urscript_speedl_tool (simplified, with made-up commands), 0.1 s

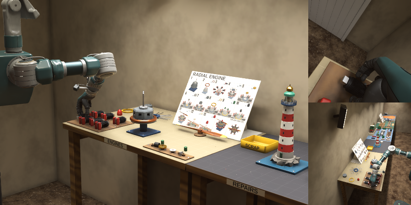R -371 600 2358, 0 100 -2, -61 1 79, 43, tips 15 18 124, 24 76 125, 6 76 125, -10 40 66, -21 39 60. Base. Camera 1433, 0 22 98, 100 0 0

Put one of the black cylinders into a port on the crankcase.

speedl(in_tool([-0.001, 0.003, 0.007, 0.00, 0.00, 0.00]), a=5)
rq_move(141)
set_thumb([0.000, 0.000, 0.000])
set_index([0.000, 0.000, 0.000])
set_middle([0.000, 0.000, 0.000])
set_ring([0.000, 0.000, 0.000])
set_little([0.000, 0.000, 0.000])
set_base([0.000, 0.000, 0.00])
